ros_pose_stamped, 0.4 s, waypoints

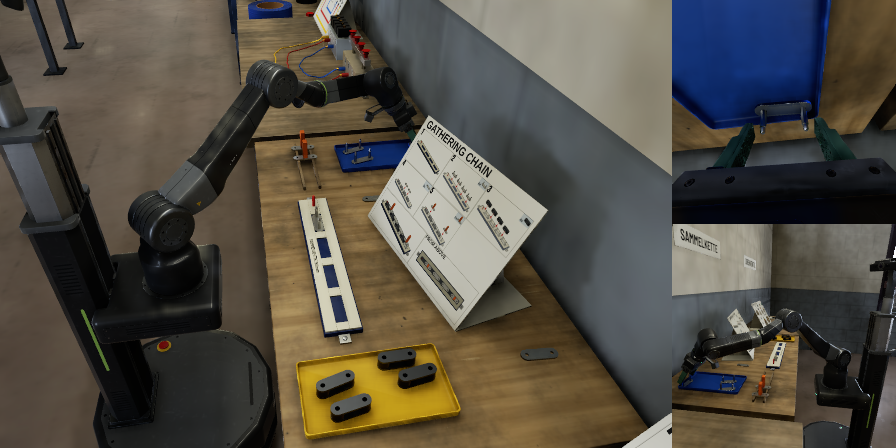R 800 351 41, 53 -4 -85, 7 100 0, 72. Base. Camera 301 -1015 793, 14 78 -61, 98 -17 0
pose: {position: {x: 0.8000, y: 0.3505, z: 0.0410}, orientation: {x: 0.032, y: 0.961, z: -0.012, w: 0.276}}
gripper: {position: 0.0716}
base: {forward: 0.0000, left: 0.0000, turn_left: 0.000}

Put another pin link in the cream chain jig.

pose: {position: {x: 0.7998, y: 0.3506, z: 0.0340}, orientation: {x: 0.032, y: 0.961, z: -0.011, w: 0.276}}
